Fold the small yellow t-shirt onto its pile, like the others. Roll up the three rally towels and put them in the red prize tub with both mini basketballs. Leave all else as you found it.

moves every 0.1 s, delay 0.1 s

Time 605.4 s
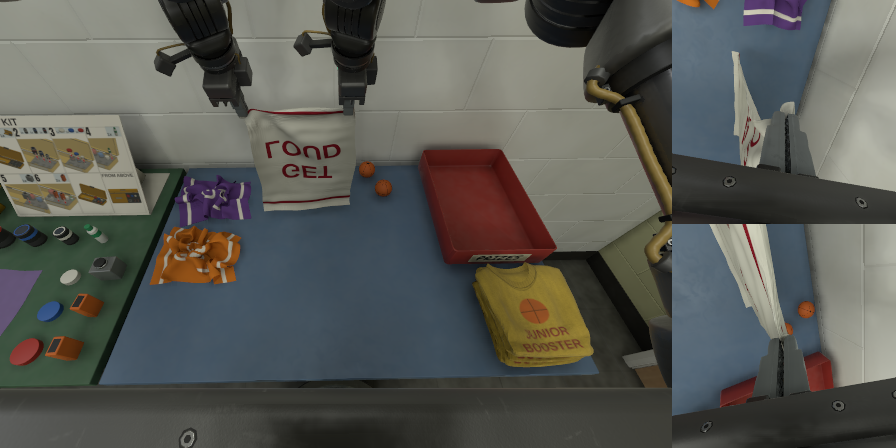C555 R505586389499594534497466594003e551512324 L449586387499594534498466594002e407512321 E500554

hold
hold
hold
hold
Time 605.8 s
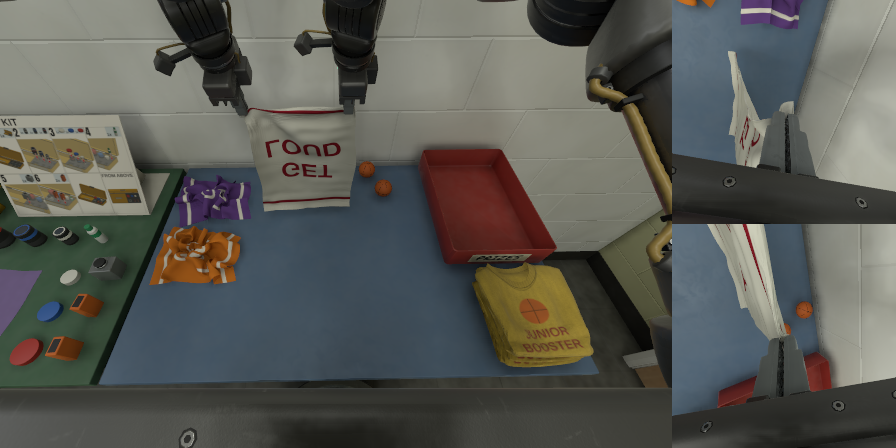C555 R505586389499594534498466594003e551512324 L449586387500594535498465594002e406512321 E500554

hold
hold
hold
hold
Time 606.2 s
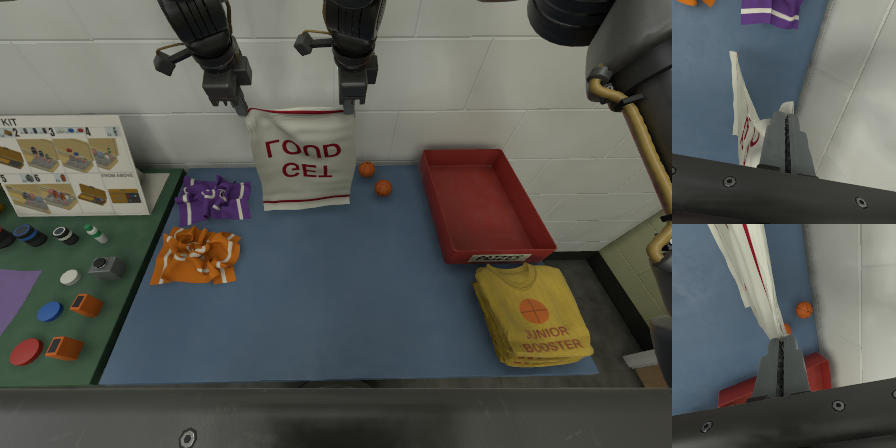C555 R505586389499594534498466594003e551512324 L449586387500594535498465594002e406512321 E500554

hold
hold
hold
hold
